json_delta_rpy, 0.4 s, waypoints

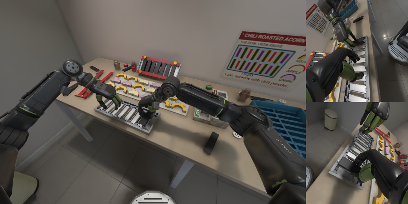R 474 32 60, -6 -1 -100, 42 91 -4, 27, tips 15 25 124, 24 67 125, 6 67 125, -10 43 56, -22 42 51. L 489 213 109, 1 0 -100, 2 100 0, 42, tips 15 -18 125, 24 -75 125, 7 -75 125, -10 -41 66, -21 -38 59. Base. Head 0 44. Camera 106 1 513, 72 0 -70, 0 -100 0

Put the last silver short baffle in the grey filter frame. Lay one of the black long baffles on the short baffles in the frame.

{"right": {"position": {"x": 0.5, "y": 1.5, "z": -12.7}, "rotation": {"roll": -0.1, "pitch": 0.9, "yaw": 0.0}, "grip": 0.13, "thumb": {"thumb_x": 0.6, "thumb_y": 14.2, "thumb_z": -3.3}, "index": {"index_x": -0.6, "index_y": -4.7, "index_z": -1.0}, "middle": {"middle_x": -0.3, "middle_y": -7.4, "middle_z": -2.8}, "ring": {"ring_x": -0.2, "ring_y": -0.6, "ring_z": -0.2}, "little": {"little_x": 0.3, "little_y": 0.0, "little_z": -0.1}}, "left": {"position": {"x": 0.2, "y": 0.3, "z": -0.2}, "thumb": {"thumb_x": 0.1, "thumb_y": 0.9, "thumb_z": 0.0}, "index": {"index_x": -0.1, "index_y": 0.7, "index_z": 0.0}, "middle": {"middle_x": -0.1, "middle_y": 0.7, "middle_z": 0.0}, "ring": {"ring_x": -0.1, "ring_y": -0.2, "ring_z": -0.8}, "little": {"little_x": 0.3, "little_y": 0.0, "little_z": 0.1}}, "base": {"forward": -0.1, "left": -0.1, "turn_left": 0.0}}
